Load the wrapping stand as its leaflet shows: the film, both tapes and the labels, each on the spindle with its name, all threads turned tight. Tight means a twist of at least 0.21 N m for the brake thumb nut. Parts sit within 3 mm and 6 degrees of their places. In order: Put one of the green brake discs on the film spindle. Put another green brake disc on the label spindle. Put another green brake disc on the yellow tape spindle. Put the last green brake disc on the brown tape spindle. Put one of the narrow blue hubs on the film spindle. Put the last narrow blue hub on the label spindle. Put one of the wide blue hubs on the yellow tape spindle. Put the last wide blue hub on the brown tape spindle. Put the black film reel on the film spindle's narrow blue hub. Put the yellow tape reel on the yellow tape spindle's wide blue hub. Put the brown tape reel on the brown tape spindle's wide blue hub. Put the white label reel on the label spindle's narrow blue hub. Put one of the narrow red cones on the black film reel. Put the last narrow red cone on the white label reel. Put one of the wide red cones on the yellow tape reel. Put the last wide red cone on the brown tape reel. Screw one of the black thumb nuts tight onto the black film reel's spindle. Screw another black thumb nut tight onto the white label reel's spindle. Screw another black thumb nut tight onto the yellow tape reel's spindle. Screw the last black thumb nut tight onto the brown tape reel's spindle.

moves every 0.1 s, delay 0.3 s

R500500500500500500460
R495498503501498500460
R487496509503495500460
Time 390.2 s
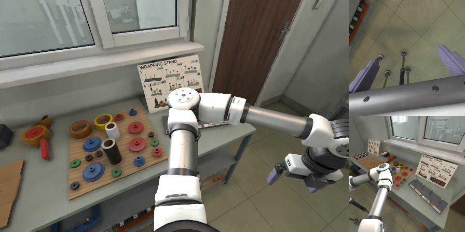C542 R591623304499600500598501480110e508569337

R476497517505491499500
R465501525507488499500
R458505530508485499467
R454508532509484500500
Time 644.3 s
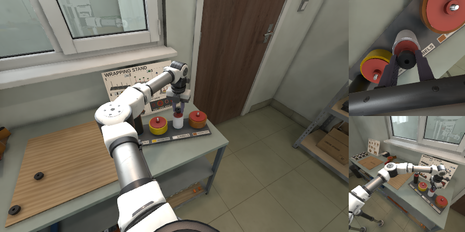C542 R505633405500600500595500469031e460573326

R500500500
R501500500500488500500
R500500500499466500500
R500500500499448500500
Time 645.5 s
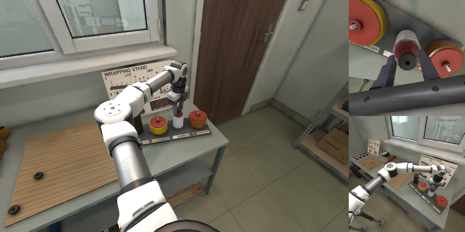C542 R504633405500600500545500589041e461572326

R500500499500441499500
R500500500499440500500
R500500500499440500500
R500500500499441500500
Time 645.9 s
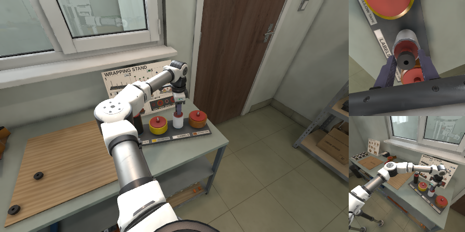C542 R504633405500600500465500594041e460571326

R500499500500441499500
R500499500499440500500
R500500500499440500500
R500500500499441500500e501500501
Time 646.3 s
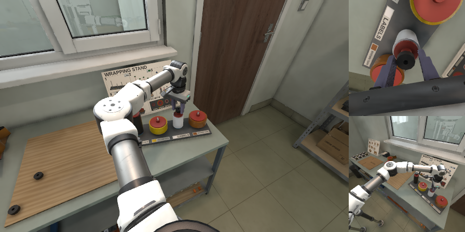C542 R504633405500600500407500538041e461569326

R500500500500441499500
R500500500499440499500
R500500500499440500500
R501500500499441500500
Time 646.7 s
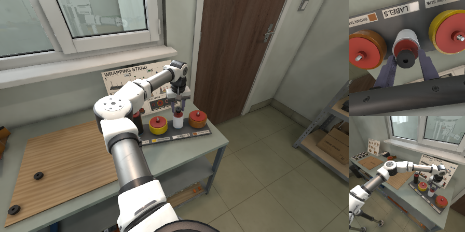C542 R504633405500600500409500458041e461568326

R500500500499441500500
R500500500499440500500
R500499500499440500500
R500500500499441500500
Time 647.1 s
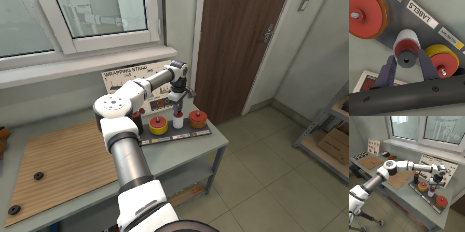C542 R504633405500600500469500405041e461567326

R500500500500441500500
R500500500500453500500
R500500500500474500500
hold
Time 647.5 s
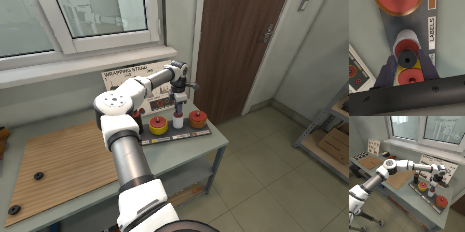C542 R504633405500600500549500413041e462564326

R500500500
R500500500500501500494
hold
R500500500
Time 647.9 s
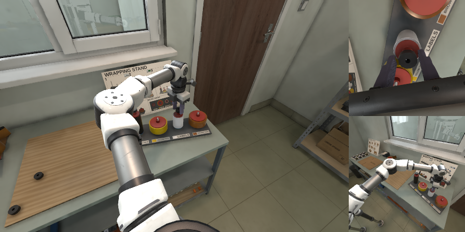C542 R504633405500600500567500426041e462563326

hold
R500500500500500499494
hold
R499500501500500500494
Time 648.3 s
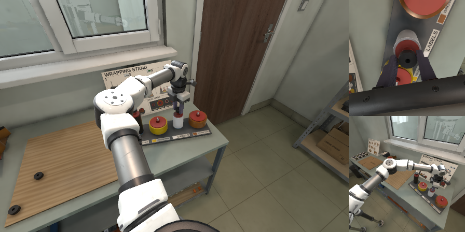C542 R504633405500600500567500426035e462563326

hold
R499500501500512500494
R499500501500534500500
R499500501501552501500
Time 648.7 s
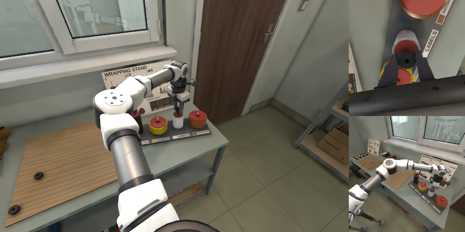C542 R504633405500600500567500426031e462563326

R499500501501559501500
R499500501501560500500
R499500501502559500500
R499500501502559500500
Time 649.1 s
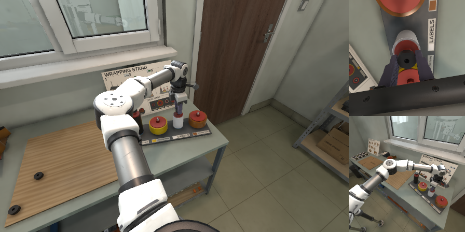C542 R504633405500600499514499401031e462565326

R499500501502560500500
R499500500502560500500
R499500500502559500500
R498500500502559500500
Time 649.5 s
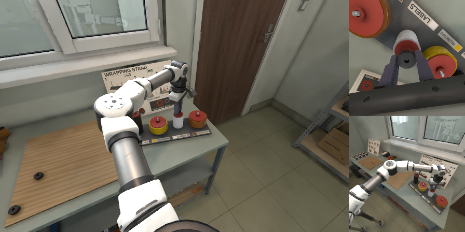C542 R504633405500600499437499423031e461567326

R498500500501560500500
R498500500501560500500
R498500500501559500500
R498500500501559500500
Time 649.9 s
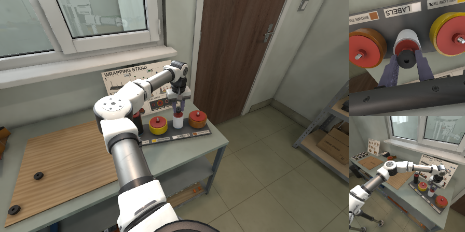C542 R504633405500600500400500494030e461569326

R498500500501560501500
R497500500501560501500
R497500500501559501500
R497500500501559501500
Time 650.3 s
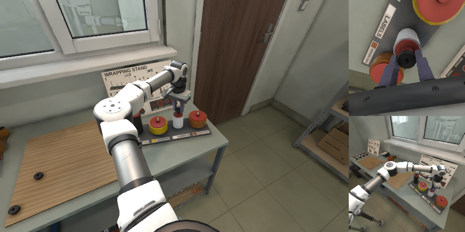C542 R505633405501600500428501569030e461570326

R497500500502560501500
R497500501502560501500
R497500501502559501500
R497500501501559501500
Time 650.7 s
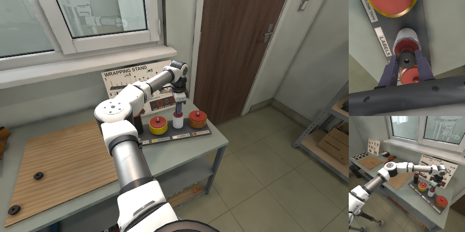C542 R505633405500600499501501600030e460571326

R497500501501559501500
R497500501502560500500
R497500501502560500500
R497500501502559500500
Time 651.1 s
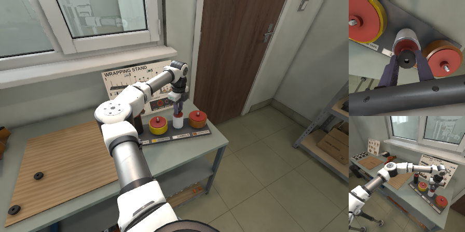C542 R505633405500600499574500567030e461572326

R497500501501559501500
R497500501501547501500
R498500501501526500500
hold
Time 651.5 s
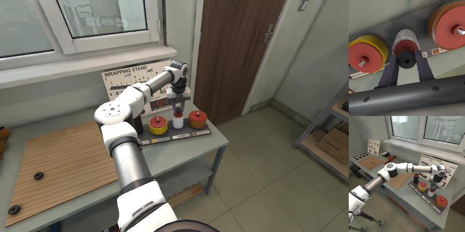C542 R505633405500600499600500491030e460573326

hold
hold
R497500501500499501511
hold
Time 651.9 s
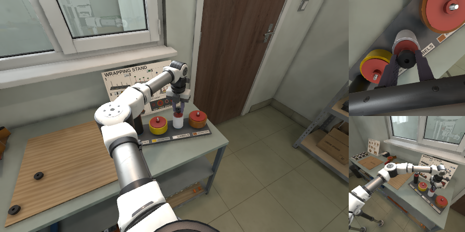C542 R505633405501600499595499469030e460573326

hold
hold
hold
hold
R501500500500488500500
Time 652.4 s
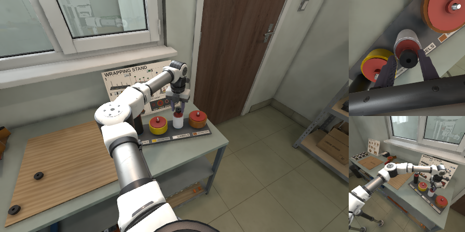C542 R504633405500600499595500469041e460573326

R501500500500466500500
R501500500500448500500
R500500500500441500500
R500500500499440499500
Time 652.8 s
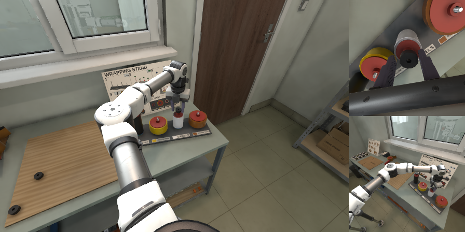C542 R504633405500600500599500488041e460573326

R500500500499440499500
R500500500499441499500
R500500500499441500500e501501501
R500500500499441500500
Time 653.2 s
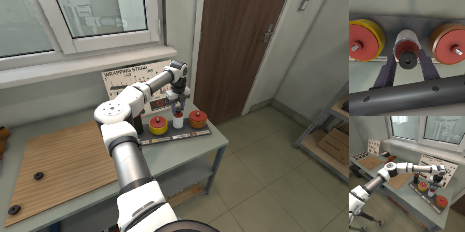C542 R504633405500600500576500565041e460572326

R500500500499440500500
R500500500500440500500
R500500500500440500500
R500500500499441499500
